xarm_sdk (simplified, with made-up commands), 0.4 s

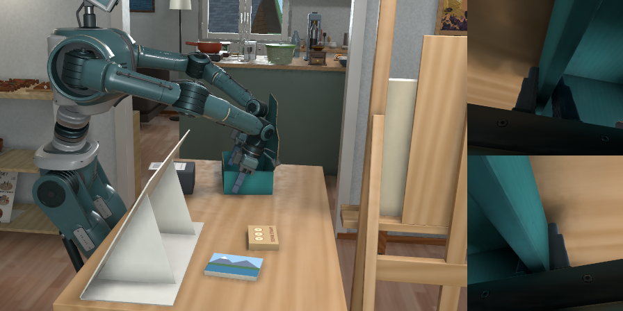R 480 -96 22, -38 -1 -93, 3 -100 0, 9. L 473 130 44, -41 -3 -91, 2 -100 3, 17. Base. Camera 414 -1687 590, 4 96 -28, 100 -3 2
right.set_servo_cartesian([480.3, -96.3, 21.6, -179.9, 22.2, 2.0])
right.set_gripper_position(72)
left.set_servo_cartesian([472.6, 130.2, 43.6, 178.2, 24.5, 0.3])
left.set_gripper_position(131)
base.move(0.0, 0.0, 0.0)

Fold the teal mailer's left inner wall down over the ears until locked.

right.set_servo_cartesian([475.3, -96.0, 13.3, -180.0, 25.4, 2.0])
right.set_gripper_position(56)
left.set_servo_cartesian([472.5, 131.6, 42.0, 179.7, 24.8, 0.6])
left.set_gripper_position(55)
